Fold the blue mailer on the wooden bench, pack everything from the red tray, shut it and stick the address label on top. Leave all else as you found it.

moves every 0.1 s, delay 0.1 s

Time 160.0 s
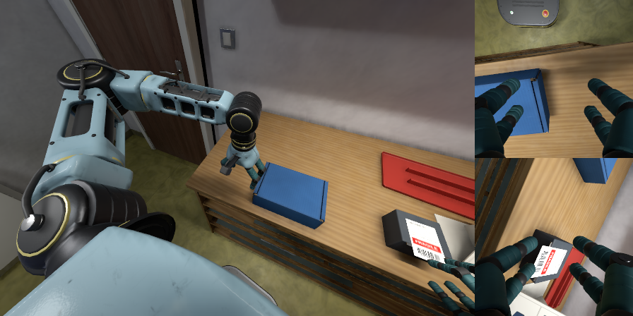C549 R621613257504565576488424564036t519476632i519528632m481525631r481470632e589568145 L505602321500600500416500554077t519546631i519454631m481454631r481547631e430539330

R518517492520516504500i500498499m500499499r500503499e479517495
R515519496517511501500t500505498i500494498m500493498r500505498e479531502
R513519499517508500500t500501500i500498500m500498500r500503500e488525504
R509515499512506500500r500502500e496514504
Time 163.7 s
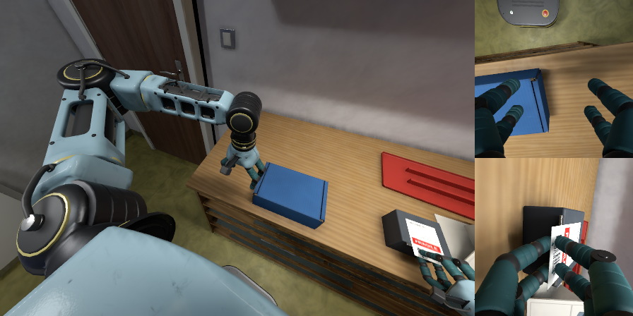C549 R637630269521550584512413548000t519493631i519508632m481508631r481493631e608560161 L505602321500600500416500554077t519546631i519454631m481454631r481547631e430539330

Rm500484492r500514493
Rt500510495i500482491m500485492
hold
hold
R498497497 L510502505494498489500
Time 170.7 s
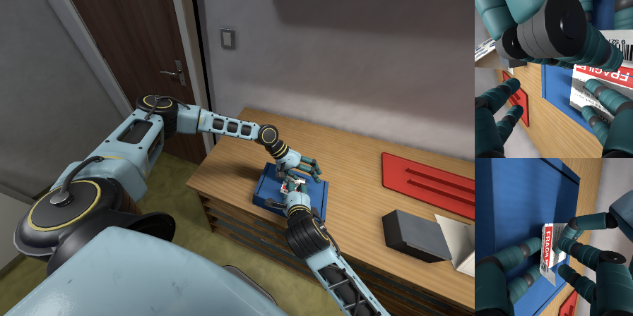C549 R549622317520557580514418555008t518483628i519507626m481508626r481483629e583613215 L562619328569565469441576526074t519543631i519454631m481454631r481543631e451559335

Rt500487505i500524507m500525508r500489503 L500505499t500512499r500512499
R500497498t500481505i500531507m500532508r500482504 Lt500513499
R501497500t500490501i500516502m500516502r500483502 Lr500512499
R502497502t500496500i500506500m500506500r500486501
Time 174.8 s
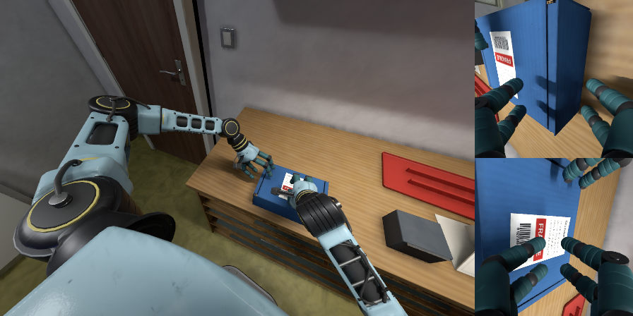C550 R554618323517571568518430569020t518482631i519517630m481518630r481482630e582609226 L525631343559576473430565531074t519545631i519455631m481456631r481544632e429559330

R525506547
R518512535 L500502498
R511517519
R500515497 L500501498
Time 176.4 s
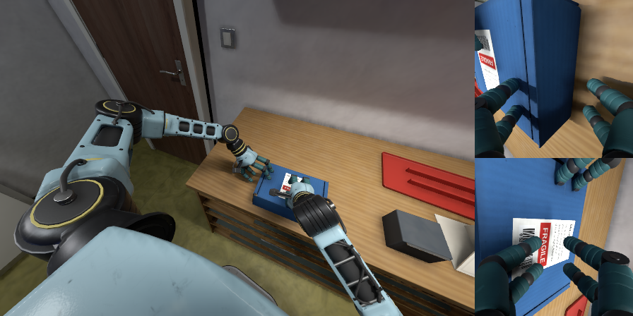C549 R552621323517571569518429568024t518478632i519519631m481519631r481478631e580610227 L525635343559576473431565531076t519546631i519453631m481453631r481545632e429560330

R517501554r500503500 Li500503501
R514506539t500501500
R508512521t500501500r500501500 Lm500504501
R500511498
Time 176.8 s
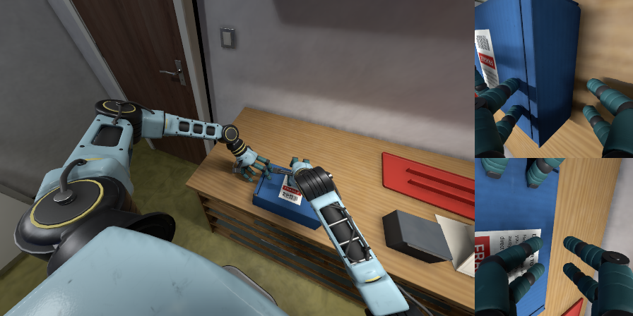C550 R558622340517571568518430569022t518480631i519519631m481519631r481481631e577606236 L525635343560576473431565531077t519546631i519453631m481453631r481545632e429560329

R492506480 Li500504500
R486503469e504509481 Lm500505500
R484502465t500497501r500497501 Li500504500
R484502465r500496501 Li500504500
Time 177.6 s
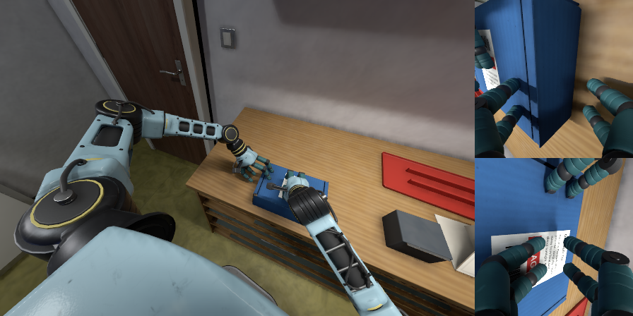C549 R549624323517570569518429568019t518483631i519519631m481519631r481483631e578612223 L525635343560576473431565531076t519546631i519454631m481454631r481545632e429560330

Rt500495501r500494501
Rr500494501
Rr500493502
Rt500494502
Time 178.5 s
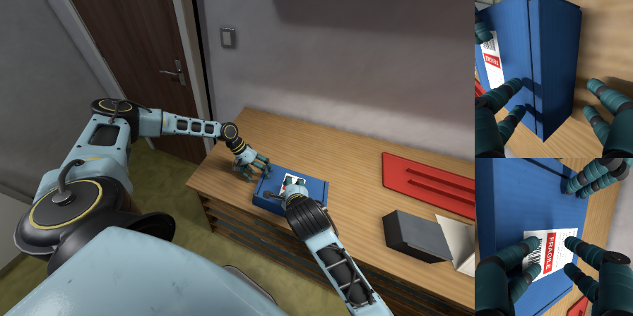C550 R547621317517571569518429568031t518474632i519521631m481521631r481473632e578613222 L524631343559576473430565531073t519546631i519457631m481457631r481545632e428559329

R547474496t500496499r500496499 L479458477m500497500e470484485
R554474497t500503500 L477456473i500497500
R556475497i500502500r500503500e530485492 L476456471m500498500
R555475498 L476458472
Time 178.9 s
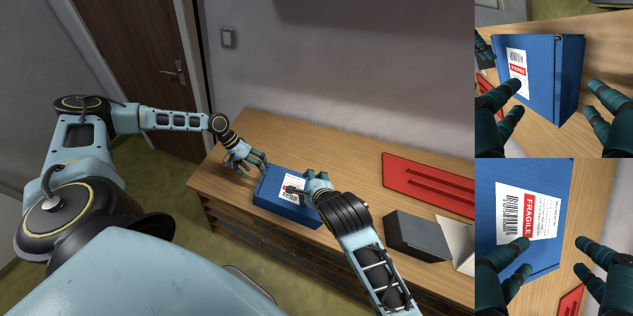C550 R563612316517571569518429568050t518466631i519532631m481533631r481465631e585610220 L517617336559576474430564531075t519546631i519455631m481455631r481545632e417554324

R555475498 L483471480
R552476498 L491485489
R537483498
L501499498
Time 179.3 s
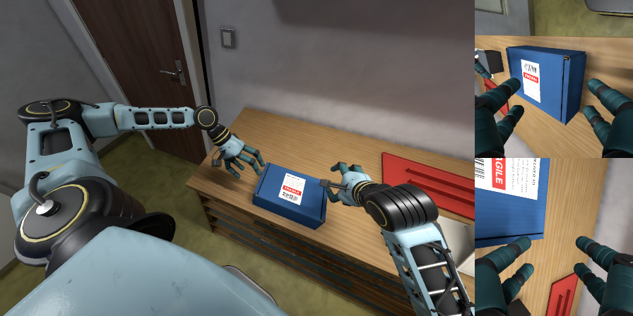C549 R583603316517571569518429568050t518467631i519533631m481533631r481467631e596604217 L511608330559576474430565531075t519546631i519454631m481454631r481545632e408552317

hold
R500499498
hold
hold
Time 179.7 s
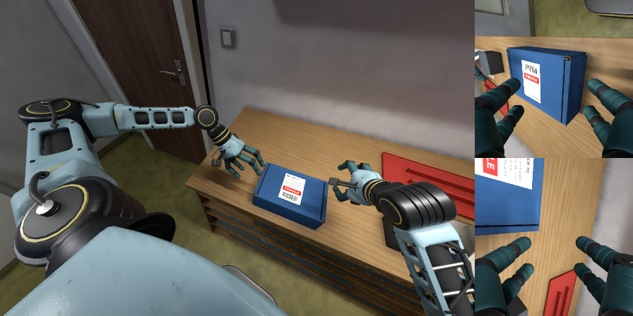C550 R584602316517571569518429568050t518467631i519533631m481533631r481467631e596604217 L511608330559576473430565531075t519546631i519454631m481454631r481545632e409552317

hold
L501499499
R500500498 L501499499
hold
hold
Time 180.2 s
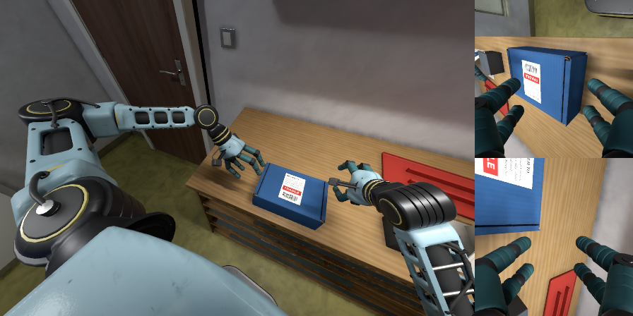C550 R584602316517571569518429568050t518467631i519533631m481533631r481467631e596604216 L512608330559576473430565531075t519546631i519454631m481454631r481545632e409552317

hold
hold
hold
hold
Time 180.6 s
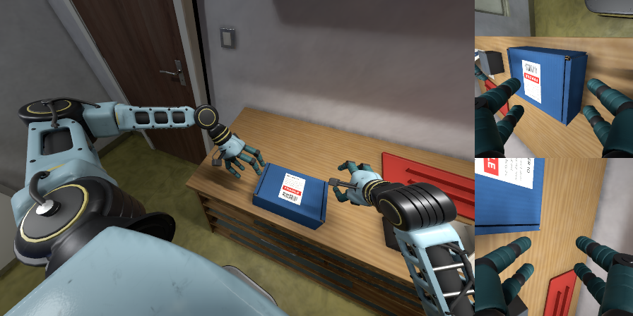C550 R584602316517571569518429568050t518467631i519533631m481533631r481467631e596604216 L512608330559576473430565531075t519546631i519454631m481454631r481545632e409552317

hold
hold
hold
hold
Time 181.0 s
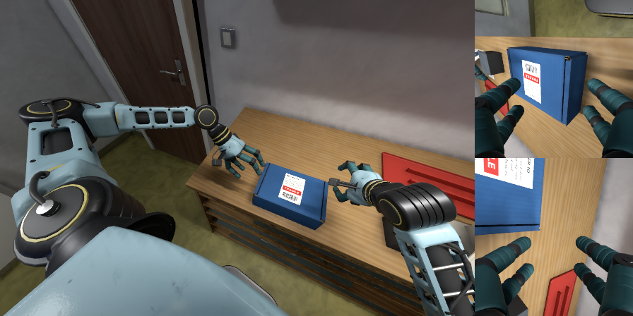C550 R584602316517571569518429568050t518467631i519533631m481533631r481467631e596604216 L512608330559576473430565531075t519546631i519454631m481454631r481545632e409552317

done
